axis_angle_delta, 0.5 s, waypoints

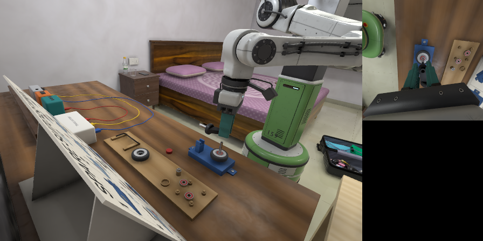R 711 168 122, 0 0 -100, 88 47 0, 21. Camera 1093 461 370, -54 -72 -44, -82 57 7

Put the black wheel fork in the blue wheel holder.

position: 0.0 0.0 -2.7; rotation: -0.01 0.02 -1.00 0.5; gripper: 0.0
